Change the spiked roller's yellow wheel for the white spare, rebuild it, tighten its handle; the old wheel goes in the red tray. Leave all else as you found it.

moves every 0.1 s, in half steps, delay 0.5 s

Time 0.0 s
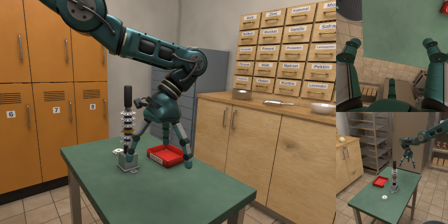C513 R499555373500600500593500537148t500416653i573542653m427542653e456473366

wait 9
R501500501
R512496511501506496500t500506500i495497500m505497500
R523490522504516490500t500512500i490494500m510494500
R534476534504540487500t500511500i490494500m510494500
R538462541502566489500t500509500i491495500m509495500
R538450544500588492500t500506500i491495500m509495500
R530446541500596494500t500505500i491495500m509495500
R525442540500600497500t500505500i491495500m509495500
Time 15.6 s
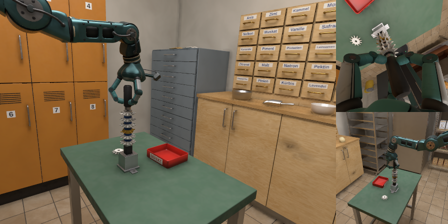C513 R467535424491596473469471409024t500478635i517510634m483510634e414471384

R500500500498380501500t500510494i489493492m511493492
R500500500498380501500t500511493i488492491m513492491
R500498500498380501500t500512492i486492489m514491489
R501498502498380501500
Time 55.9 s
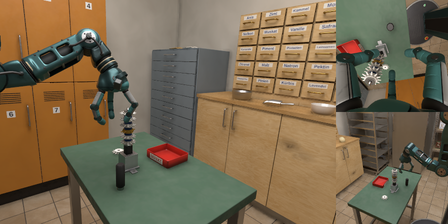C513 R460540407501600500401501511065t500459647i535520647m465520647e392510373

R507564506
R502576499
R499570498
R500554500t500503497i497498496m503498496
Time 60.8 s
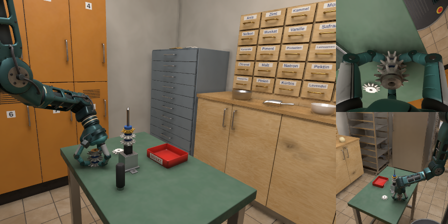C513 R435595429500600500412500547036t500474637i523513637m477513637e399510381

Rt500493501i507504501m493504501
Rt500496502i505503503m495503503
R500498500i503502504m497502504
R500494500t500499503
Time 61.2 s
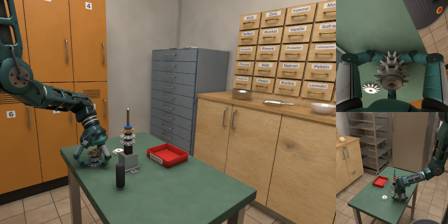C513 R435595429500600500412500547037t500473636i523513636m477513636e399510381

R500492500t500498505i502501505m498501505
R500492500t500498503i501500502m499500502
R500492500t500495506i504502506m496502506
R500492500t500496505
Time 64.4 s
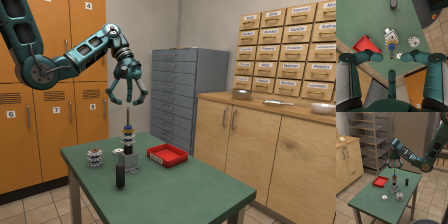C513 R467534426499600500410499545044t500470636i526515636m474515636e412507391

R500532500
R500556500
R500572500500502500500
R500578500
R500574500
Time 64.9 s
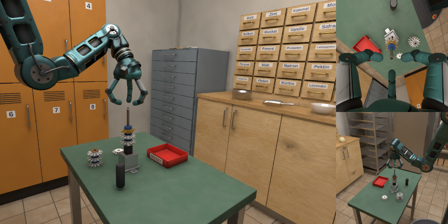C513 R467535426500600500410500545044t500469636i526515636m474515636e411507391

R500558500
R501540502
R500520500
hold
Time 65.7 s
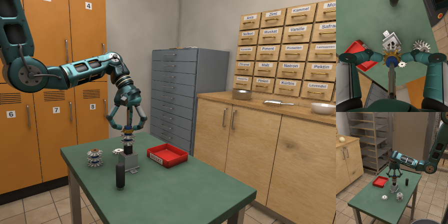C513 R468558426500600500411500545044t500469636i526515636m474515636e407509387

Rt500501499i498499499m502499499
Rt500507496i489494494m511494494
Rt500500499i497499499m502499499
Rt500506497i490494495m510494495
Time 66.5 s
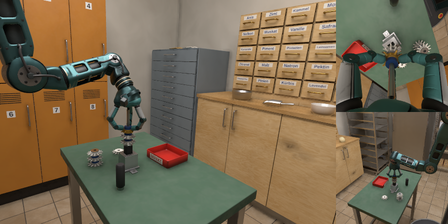C513 R468558426500600500411500545027t500478634i519511633m481511633e407509386

Rt500519487i475486479m525486479
Rt500518488i477487480m523487480
Rt500515490i479488483m521488483
Rt500514492i481489486m519489486
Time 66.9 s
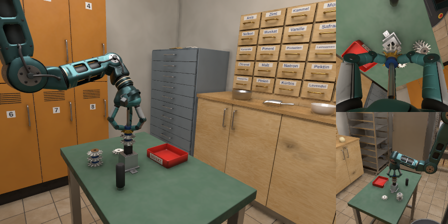C513 R468558426500600500411500545029t500477636i519511635m481511635e407509386

R500496500t500511493i484491489m515491489
R500484500t500508495i488493492m512493492
R501466502t500506496i490495493m509495493
R501446502t500504497i493496495m507496495
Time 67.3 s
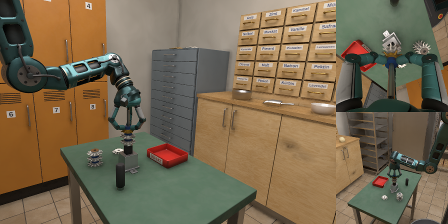C513 R467558426500600500411500545022t500480635i516509634m483510634e406509386

R500434500t500503498i494497496m506497496
R500430500m505497497
R500430500
R498438505500496500500m506497496
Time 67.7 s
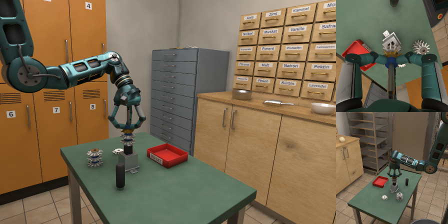C513 R467556426500600500411500545022t500480635i516509635m484509635e407509386

R495452513500486500500t500504498
R489482529498468501500
R481514549498450501500
R474550563500436500500
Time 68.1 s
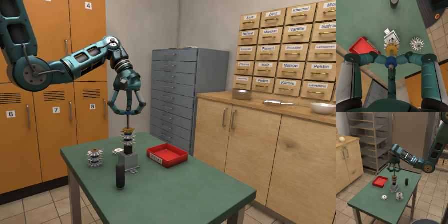C513 R467542426501600500411500545022t500479635i516509635m484509635e409508388

R468576568500430500500
R464596565500432500500
R466604560501442502500
R468610555503454501500
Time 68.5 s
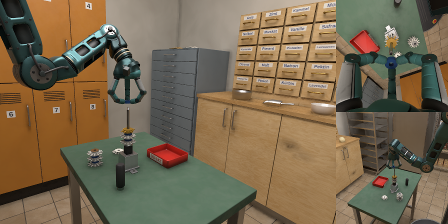C513 R466535430501600499405501530022t500479635i516509635m484509635e410507391

R470612549503462501500
R472610544502472499500
R476598538502482499500
R481574531502490499500
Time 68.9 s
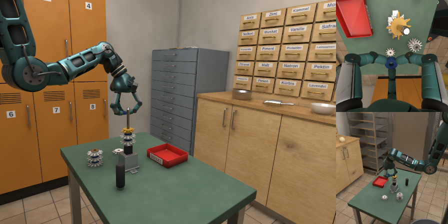C513 R459551443501600498401500483022t500479635i516509635m484509635e406508389

R488550521
R494524511
R497508503503500501500
hold
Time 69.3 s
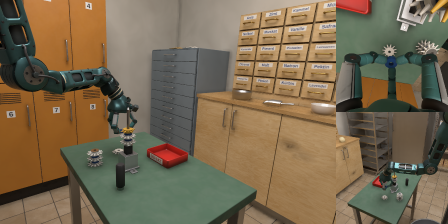C513 R453573453500600498409500459022t500479635i516509635m484509635e405509389

hold
hold
hold
hold
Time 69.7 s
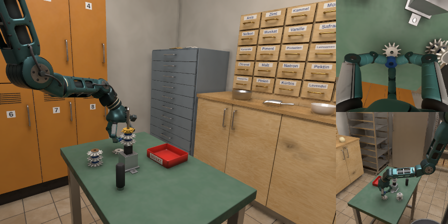C513 R451582457500600499410500457022t500479635i516509635m484509635e406508393

R502514499
R501528497i494496496m506496496
R501540497
R499546498
R500540500
R500526500t500503499i495497497m504497497
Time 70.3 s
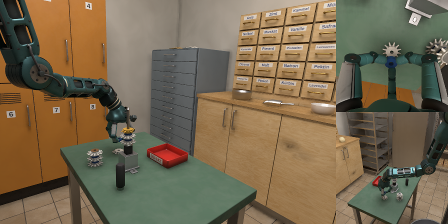C513 R451582457500600500410500457022t500479635i516509635m484509635e406508393

R500512500t500501499i498499499m502499499
Rt500499500i501500500m499500500
Ri501501500m499501500
Rt500498499i502501500m498501500
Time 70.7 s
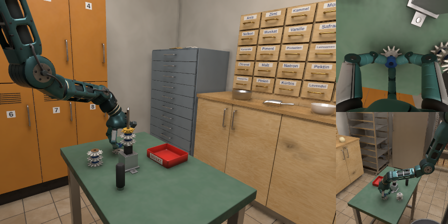C513 R451590457500600500410500457022t500479635i516509635m484509635e407507395

Rt500498499i502501500m498501500
Rt500497500i503502500m497502500
Ri504502501m497502501
Rt500499501m497502501
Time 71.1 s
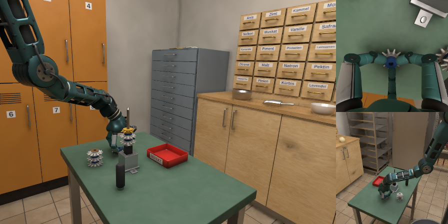C513 R451593457500600500410500457023t500478636i516509635m484509635e408507397

hold
Rt500498501i503502501m497502501
Rt500495501i505503501m495503501
hold
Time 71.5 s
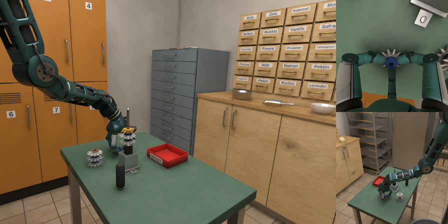C513 R451593457500600500410500457028t500476635i518511635m481511635e408507397

Ri503502500
hold
hold
R500484500t500498500i502501500m498501500
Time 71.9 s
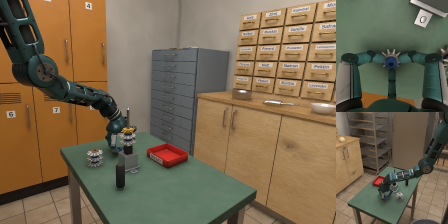C513 R451593457500600500410500457036t500473636i522513636m478513636e408507397

R502462499
R504430494500498500500
R507408486
R515392471500504500500
R523390454500510500500
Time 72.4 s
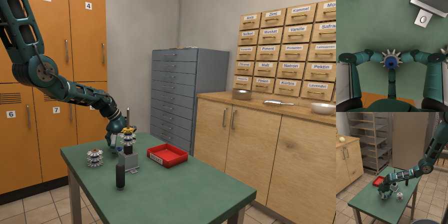C513 R451593457500600500410500457044t500469637i526515636m474515636e408507397

R530392442498520501500
R532396437498528501500
R535398433498536501500
R535402429498540501500
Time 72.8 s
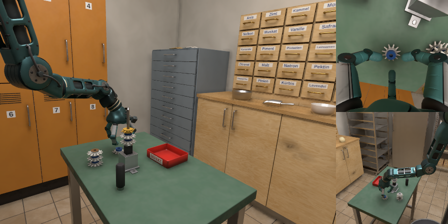C513 R452580456500600500410500456048t500468637i528516637m472516637e405508391

R534406431498542501500
R531416435498542501500
R527438448498536501500
R520464462497528499500
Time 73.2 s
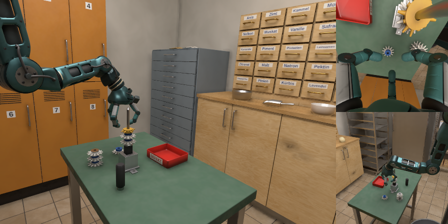C513 R457558445500600501405501468048t500468637i528516637m472516637e403509385

R513504481497516499500
R504538494
R500568500
R500582500
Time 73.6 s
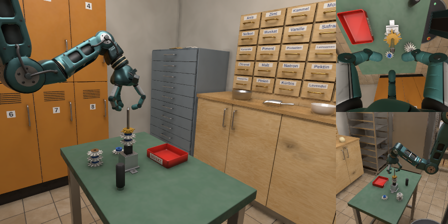C513 R464539431500600501400500495048t500468637i528516637m472516637e406509386

R502584499
R500576500
R500560500
R500542500t500502500i497499500m502499500
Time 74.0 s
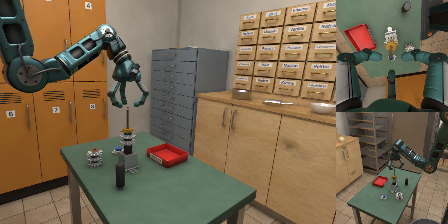C513 R467538426500600500400500508048t500468637i528516637m472516637e407509386

R500522500t500501500i498499499m502499499
Rt500505498i494496497m506496497
Rt500503499i496497498m504497498
Rt500502499
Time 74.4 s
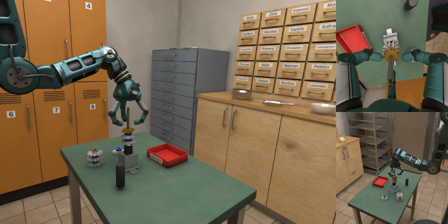C513 R467554426500600499400500508048t500468637i528516637m472516637e403509382

Rt500502499i495497499m505497499
Rt500503499
R499500498500502500500i494496498m506497498
Rt500503499i493496497m507496498
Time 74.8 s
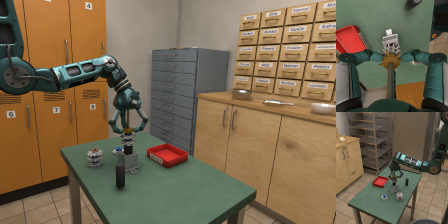C513 R467560426500600500400500508045t500470636i527515636m473515636e402509382

R500502500
Rt500503499
hold
R498502501500498500500
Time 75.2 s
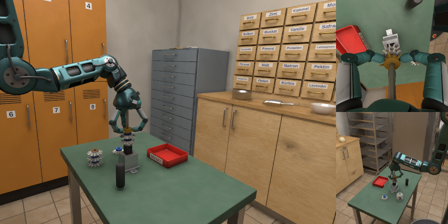C513 R467560426500600500400500509039t500473635i525514635m476514635e402510382

hold
Rt500503499i493496497
R500500500
R499494498m507496497
R500486500
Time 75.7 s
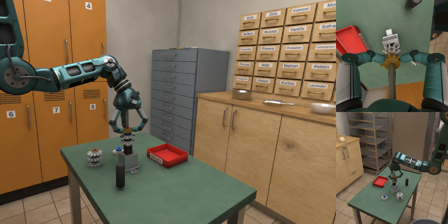C513 R467560426500600500400500509038t500474635i524514635m476514635e402510382

R500476500i492496497
R500468500501500502500
R500470500t500503499
R500478500m508496497
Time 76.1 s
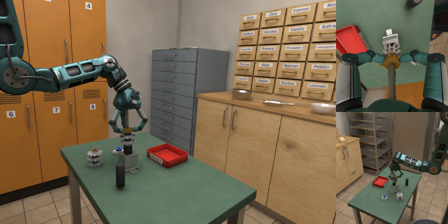C513 R467560426500600500400500509038t500474635i524514636m476514636e402510381

R500488500
hold
hold
hold
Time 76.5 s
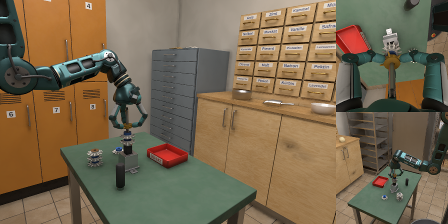C513 R467555426500600500400500509038t500474635i524514636m476514636e403509382

R500484500499500498500
R498464501
R498444501
R500434500i492495496
R503430501t500503499
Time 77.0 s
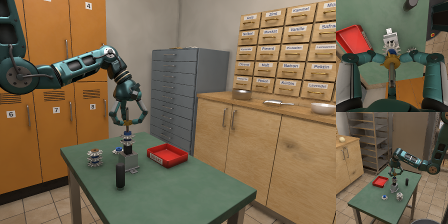C513 R467553426499600500400499509038t500474635i524514636m476514637e403509382

R507436506498502501500
R530460521498506501500
R558486539500512500500m508495496
R583516550500518500500
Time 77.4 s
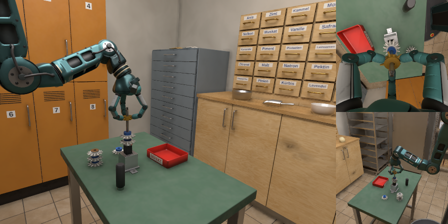C513 R467546426500600500400500509038t500474635i524514636m476514637e404509383

R594540556500522500500
R599558556500522500500
R596562555500520500500
R590560551501514497500
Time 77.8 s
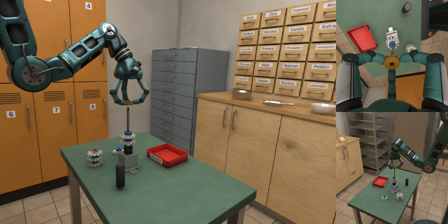C513 R469534427501600500401501510037t500474636i524514636m476514637e410508389

R583556545501510497500
R563544535
R542528524
R521514512
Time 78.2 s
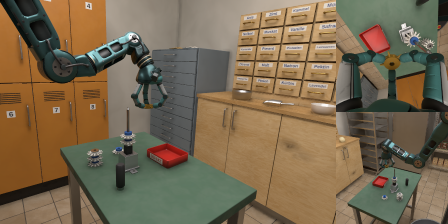C513 R487541438499600499403500524037t500474636i524514636m476514637e424502401

hold
hold
hold
hold
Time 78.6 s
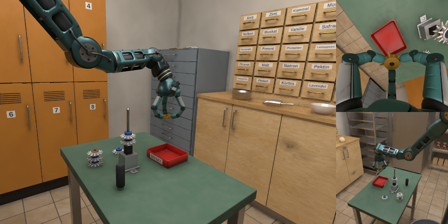C513 R504552448499600499405499532037t500474636i524514636m476514637e438491411

R500510500e497512499
R500524500e497526499
R500540500e499540498
R500550500e500546500
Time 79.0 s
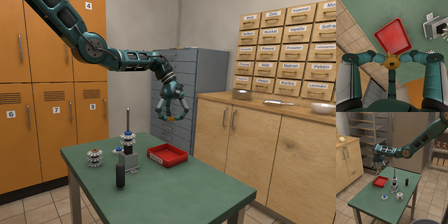C513 R507553449500600499405500532037t500474636i524514636m476514637e440489413

R500558500e500546500
R500554500e500546500
R500548500e500546500
R500542500e499546498
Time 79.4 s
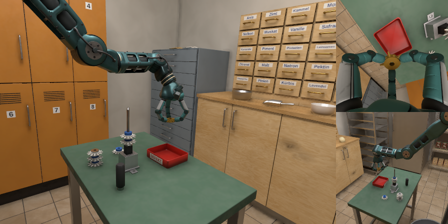C513 R507556449500600499405500532037t500474636i524514636m476514637e440491413

R500542500e499546498
R500542500e499546498
R500534500e497548499
R500518500e497532499
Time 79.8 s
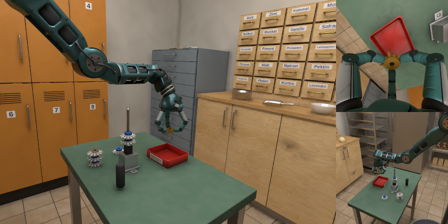C513 R507567449500600499405500532037t500474636i524514636m476514637e440501413

Re497512499
hold
hold
hold
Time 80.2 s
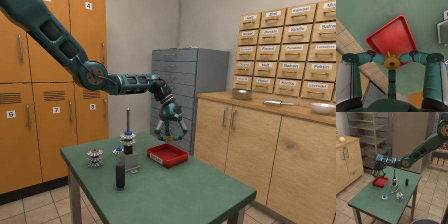C513 R507576449500600499405500532037t500474636i524514636m476514637e440510413

R503522501502500499500
R504544500
R504562500
R503566501
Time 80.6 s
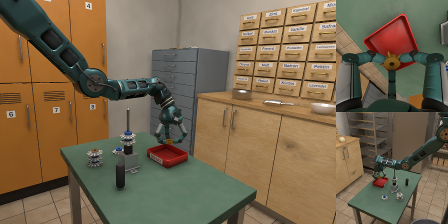C513 R507578449500600499405500532037t500474636i524514636m476514637e440514413

R500556500
R500536500
R501516502t500502499i494496497m506496497
R500506500500498500500t500499500i498499499m502499499
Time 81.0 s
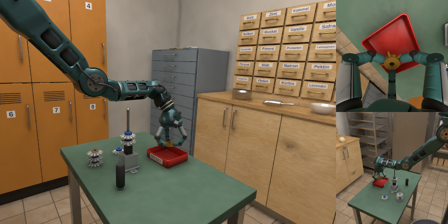C513 R507583449500600500405500532037t500474636i524514636m476514637e440514413

R500500500t500496501i501501500m499501500
R499498498500500500500t500496501i502501500m498501500
R500494500t500494501i504502500m496502500
R498494501t500497500i504502500m496502500
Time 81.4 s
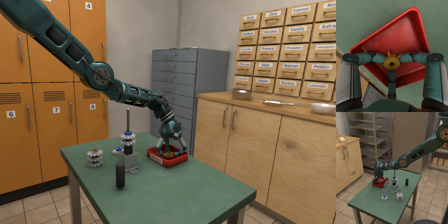C513 R507594449500600500405500532037t500474636i524514636m476514637e444509416

R498494501i502501500
Rm499500500
hold
hold
